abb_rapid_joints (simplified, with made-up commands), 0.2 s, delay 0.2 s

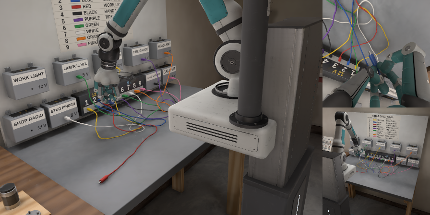R joints -13 20 118 -7 28 -48, 572 105 161, 26 0 -97, 37 93 10, 14, tips 0 28 100, 25 -8 108, 9 2 141, -8 -1 138, -25 -8 109. Torso joints 752. Base. Camera -283 769 526, 60 -71 -36, -78 -63 -5
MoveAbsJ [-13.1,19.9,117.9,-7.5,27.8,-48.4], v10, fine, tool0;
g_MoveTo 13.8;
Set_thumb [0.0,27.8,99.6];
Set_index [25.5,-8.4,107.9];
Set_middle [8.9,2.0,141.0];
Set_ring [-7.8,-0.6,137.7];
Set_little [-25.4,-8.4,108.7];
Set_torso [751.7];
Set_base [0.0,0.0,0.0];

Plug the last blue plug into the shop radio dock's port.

MoveAbsJ [-17.7,21.0,116.6,-12.0,27.4,-57.3], v100, fine, tool0;
g_MoveTo 0.4;
Set_thumb [0.0,27.9,99.6];
Set_index [25.0,-8.0,108.3];
Set_middle [-1.8,0.4,136.4];
Set_ring [2.2,-1.6,133.0];
Set_little [-25.5,-8.0,109.5];
Set_base [0.0,-0.2,0.0];
